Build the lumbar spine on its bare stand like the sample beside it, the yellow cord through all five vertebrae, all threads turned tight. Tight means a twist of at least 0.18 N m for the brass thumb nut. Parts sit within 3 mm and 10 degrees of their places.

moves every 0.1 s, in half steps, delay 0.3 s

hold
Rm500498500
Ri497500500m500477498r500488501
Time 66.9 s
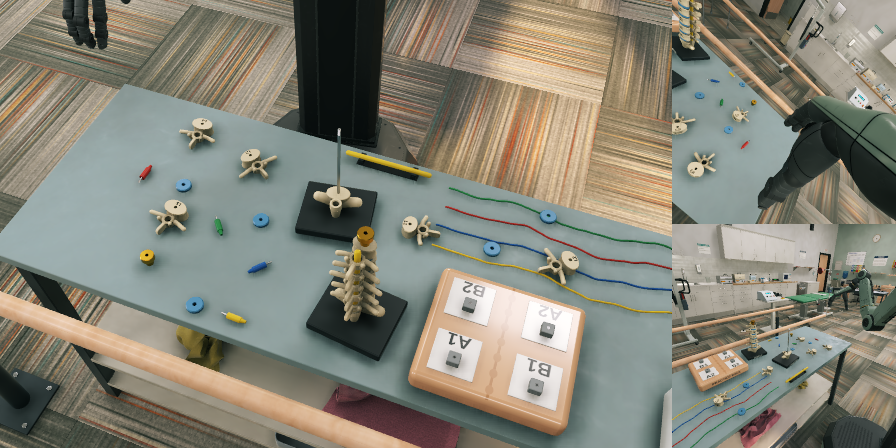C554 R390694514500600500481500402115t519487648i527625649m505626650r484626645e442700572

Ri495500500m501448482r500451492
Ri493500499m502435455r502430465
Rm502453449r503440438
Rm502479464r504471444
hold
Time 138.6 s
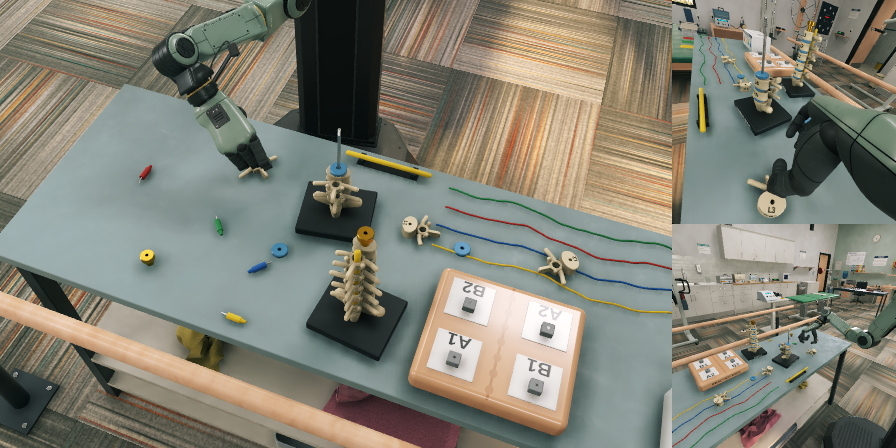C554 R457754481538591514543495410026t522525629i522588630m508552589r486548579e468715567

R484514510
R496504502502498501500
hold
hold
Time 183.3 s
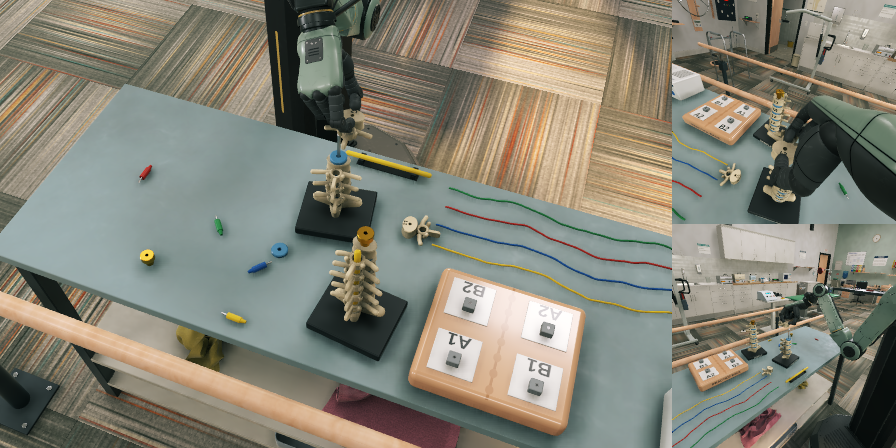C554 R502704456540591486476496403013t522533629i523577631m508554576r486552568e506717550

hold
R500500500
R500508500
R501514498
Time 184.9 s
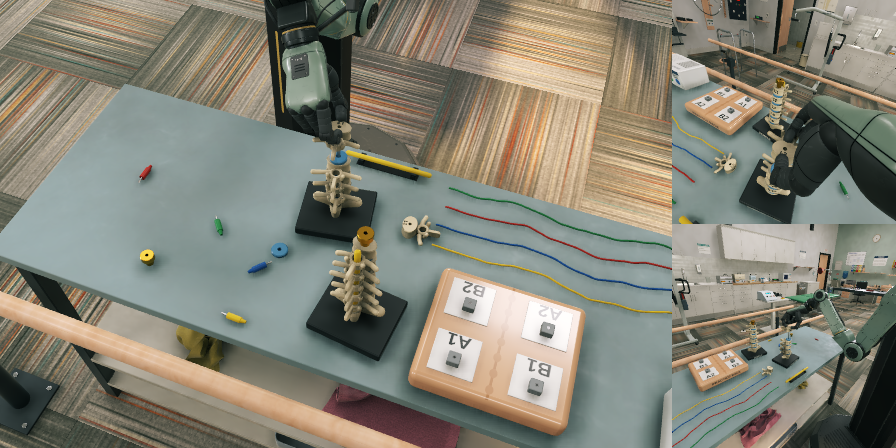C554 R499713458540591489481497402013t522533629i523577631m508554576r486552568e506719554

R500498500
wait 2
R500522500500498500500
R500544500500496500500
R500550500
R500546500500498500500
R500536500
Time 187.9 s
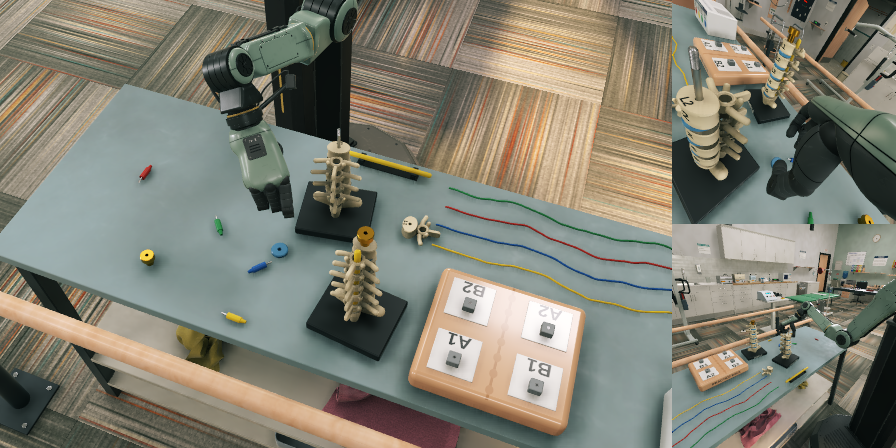C554 R471745441517599501526497404028t522523629i522589630m508552589r486549579e494711540

R474562472492484514500
R484542482495490509500
hold
R501502498
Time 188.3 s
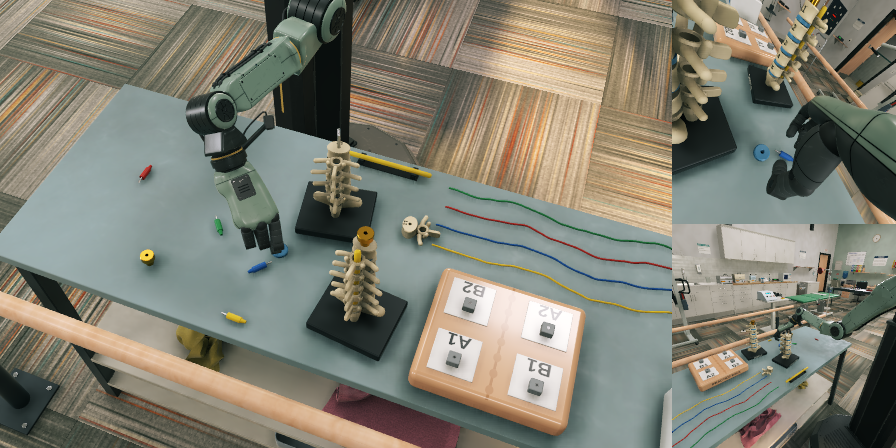C554 R462760431505600499544497410028t522523629i522589630m508552589r486549579e488704531

hold
R502500501
R515510507
R532522515
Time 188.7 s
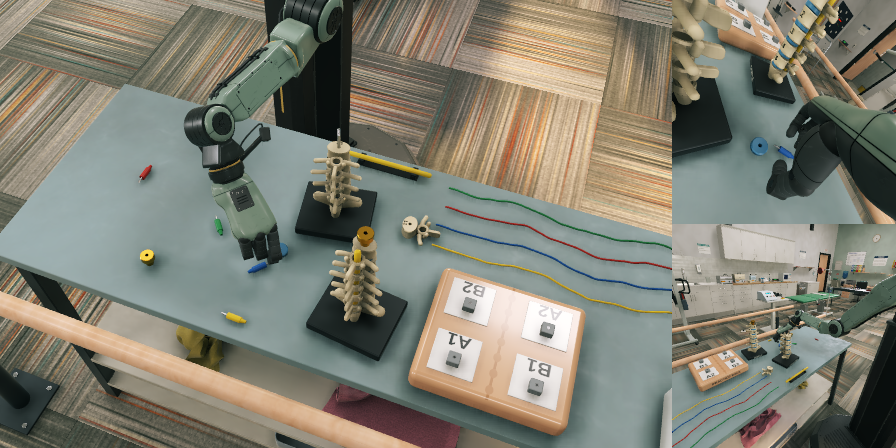C554 R461764429502600498547497412028t522523629i522589630m508552589r486549579e486701528

R535532517
R526536513
R515534507
R505530504
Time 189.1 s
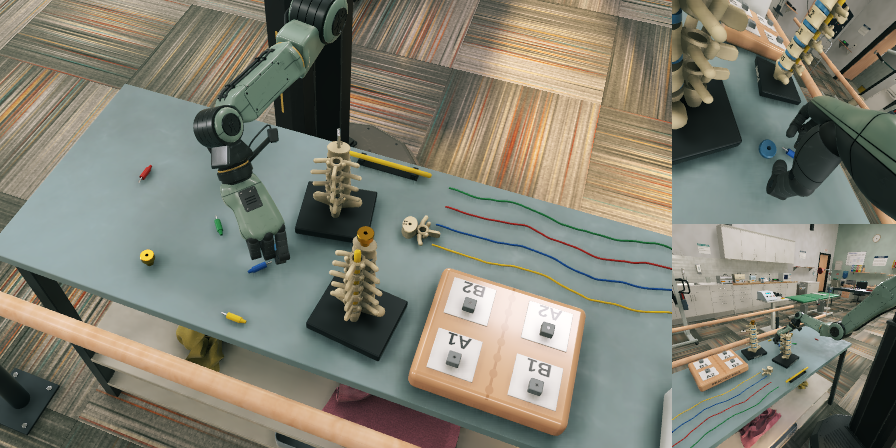C554 R465767431502600498547497412028t522523629i522589630m508552589r486549579e488704530

R500518500
R500506500
R502500501499500502500
hold
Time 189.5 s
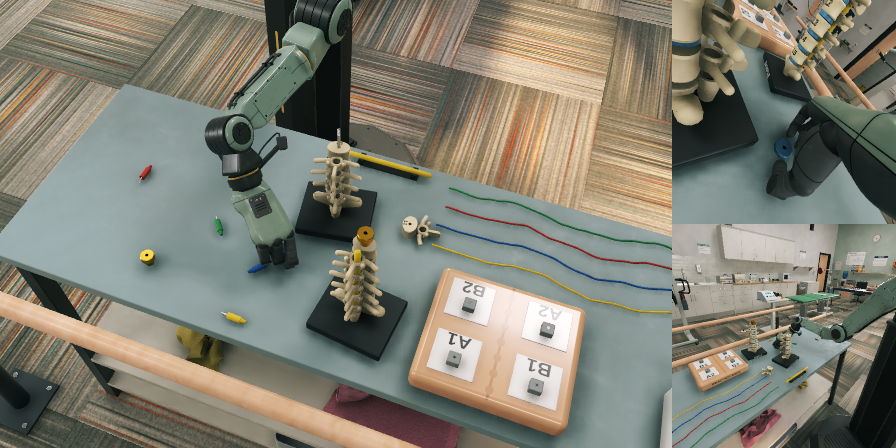C554 R468775433502600498547497412028t522523629i522589630m508552589r486549579e491706532

hold
Rt500501500i500499500
Rt500504500i500496500
Rt500505500i500495500
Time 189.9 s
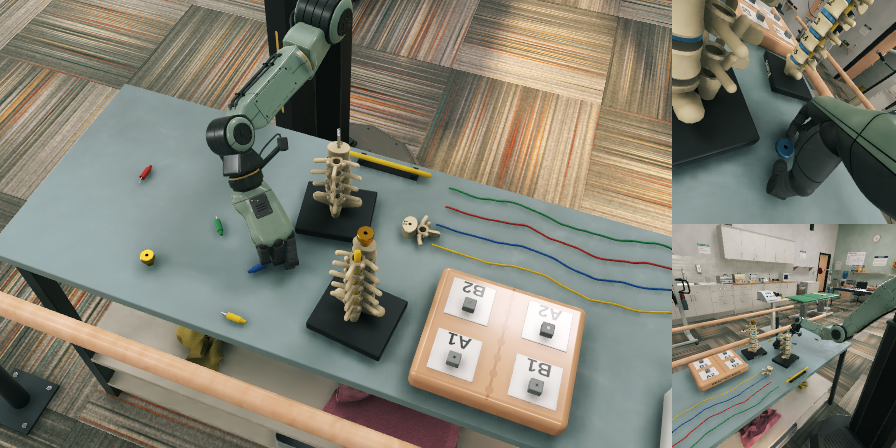C554 R468775433501600497547497412028t522523628i522589630m508552589r486549579e491706533

Ri500495500
Rt500503500i500495500
Rt500502500i500495500
Rt500502500i500495500
Rt500503500i500495500
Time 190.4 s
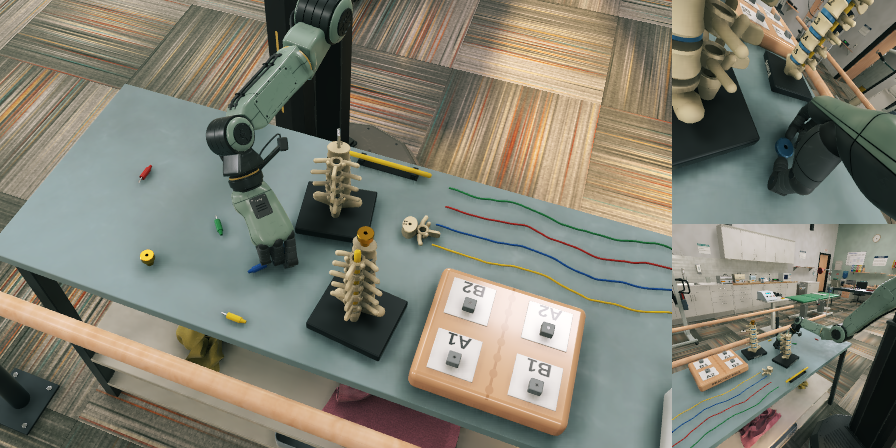C554 R468775433501600497547497412021t522528628i523584630m508552589r486549579e491706533

Rt500503500i500495500
Rt500499500i500499500
Rt500501499i500498498m500500499r500500499
R500502500t501505498i501495497m500500496r500500496
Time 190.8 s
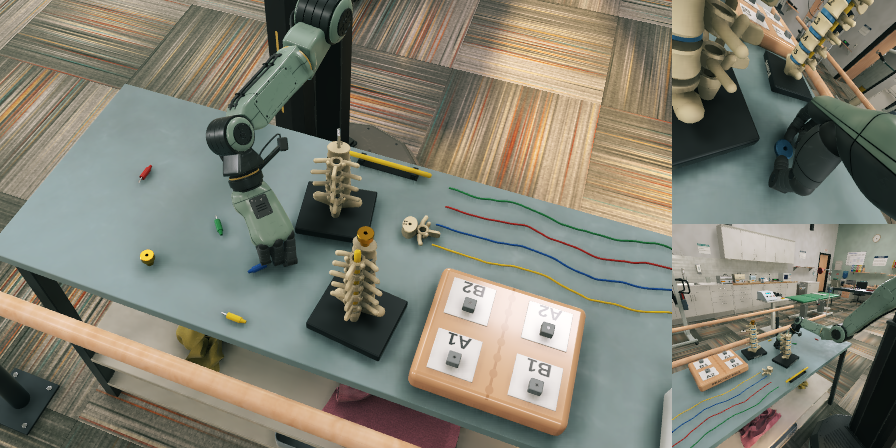C554 R468775433501600497547497412015t522531628i523578631m508552589r486549579e491706533

Rt501507498i501494497
R500490500m500500496r500500496
R500478500t500506499i501492498m500500496r500500497
R502462501500502500500t500506498m500500496r500500497
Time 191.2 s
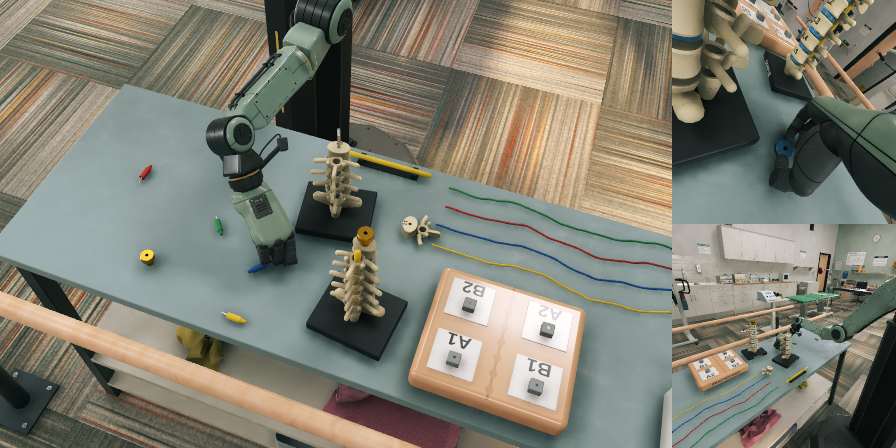C554 R468775433501600497547497412014t523532628i523577630m508553587r486549577e491706533

R505450504500506500500m500500496r500501497
R510436510500514500500m500500496r500501497
R515426517501520498500
R518420519501526498500m500500497r500501497
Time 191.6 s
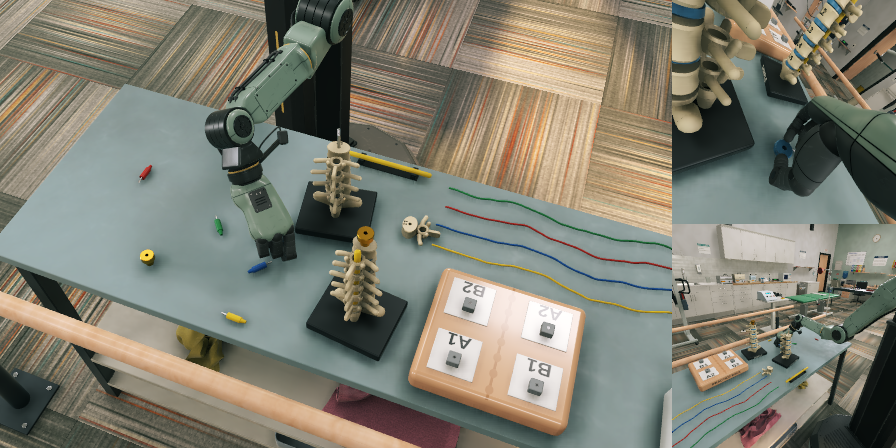C554 R468769433501600497546497411013t523533629i523577631m508553582r487549573e491707533

R521416522500530500500
R523412526500532500500t499505498m500501498r500501498
R525408527501534498500
R523408529501536498500
